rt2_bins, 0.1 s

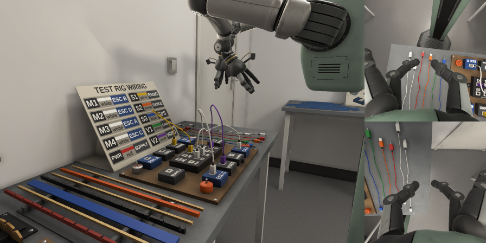R 630 -154 233, 21 0 -98, 28 -96 6, 25, tips 0 -22 145, 23 102 129, 0 20 147, -23 102 129. L 369 -18 234, -55 -20 -81, -26 96 -6, 23, tips 0 21 144, 23 -102 129, 0 -20 146, -23 -102 129. Base. Camera -96 975 317, 64 -73 -21, -75 -66 0

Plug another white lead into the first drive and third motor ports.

0 128 128 128 128 128 128 204 128 128 128 128 128 128 128 128 128 128 128 128 128 129 128 128 128 128 208 128 128 128 128 128 128 128 128 128 128 128 128 130 120 122
